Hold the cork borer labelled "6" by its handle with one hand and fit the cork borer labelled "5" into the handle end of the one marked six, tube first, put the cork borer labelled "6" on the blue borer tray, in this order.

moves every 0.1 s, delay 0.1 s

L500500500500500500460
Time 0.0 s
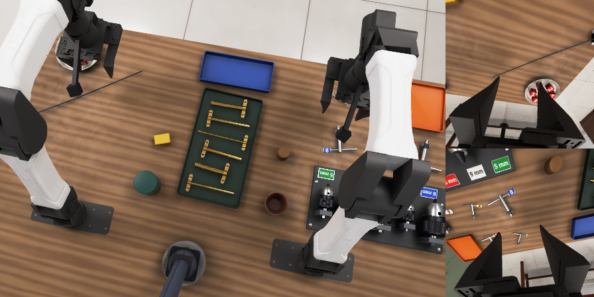C578 R569708318498600498402499519075 L425710346501600499402501519075

L503500498500500500460
L509500495501500500460
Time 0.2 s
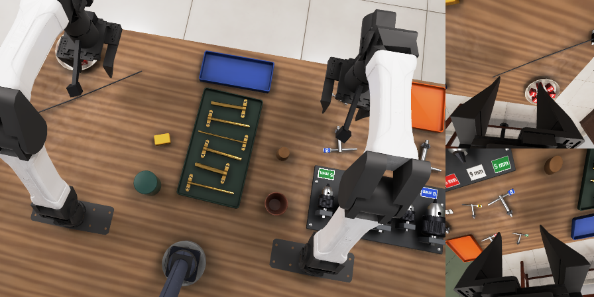C578 R569708318498600498402499519075 L425710346501600499402501519050

L520500487501501500478
L535499477503501499500
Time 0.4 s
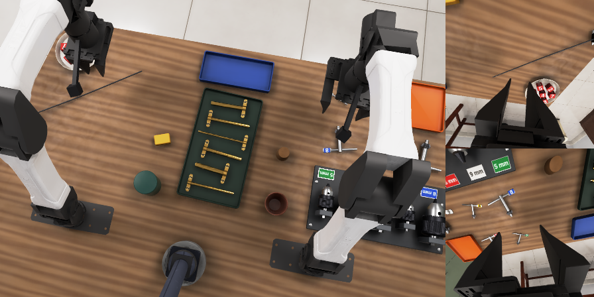C578 R569708318498600498402499519075 L427711344501600498402501519028

L550497468504502499500
L562492463507502498500
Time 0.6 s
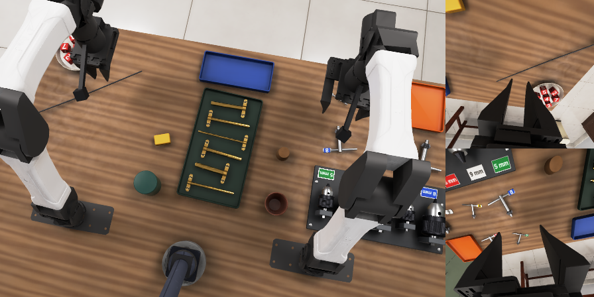C578 R569708318498600498402499519075 L434712339501600497403501523028

L567491463509501498500
L569494463509499498500
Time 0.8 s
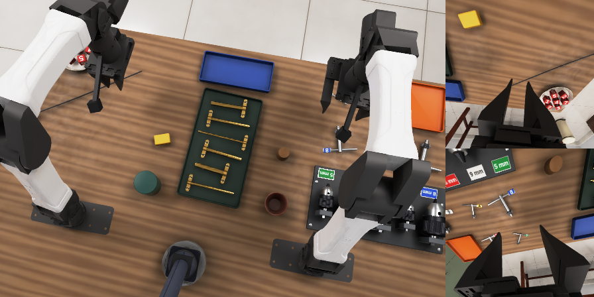C578 R569708318498600498402499519075 L444711333502600500404502526028

L568497463508498498500
L567498463508497498500
